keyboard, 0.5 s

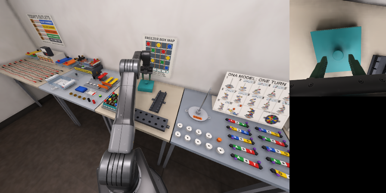R 14 548 855, 0 100 0, 98 0 -21, 52. Base. Camera 1443, 0 67 74, 100 0 0

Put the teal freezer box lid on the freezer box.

> f15 s2 q1
